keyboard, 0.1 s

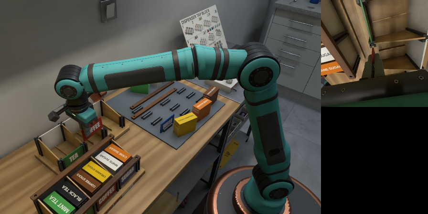R -231 664 684, 6 99 8, -80 0 60, 3. Camera 780, 3 62 79, 100 -5 0

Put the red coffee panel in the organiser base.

> f2 s1 x3
